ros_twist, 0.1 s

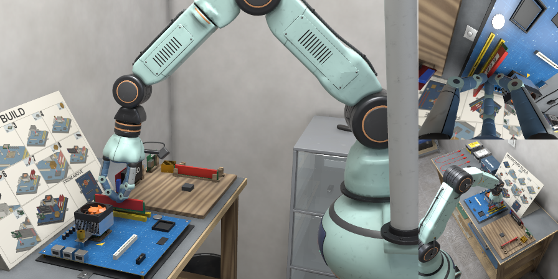R 530 151 73, 12 15 -98, 6 99 16, 0, tips 0 -10 144, 4 5 145, -5 5 143. Base. Camera 3 1193 605, 27 -91 -32, -96 -28 0

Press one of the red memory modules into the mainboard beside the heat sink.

twist: {linear: {x: 0.003, y: 0.002, z: -0.009}, angular: {x: -0.02, y: -0.04, z: -0.04}}
gripper: {position: 0.042}
thumb: {thumb_x: 0.000, thumb_y: 0.000, thumb_z: 0.000}
index: {index_x: 0.000, index_y: 0.000, index_z: 0.000}
middle: {middle_x: 0.000, middle_y: 0.000, middle_z: 0.000}
cmd_vel: {linear: {x: 0.000, y: 0.000}, angular: {z: 0.00}}
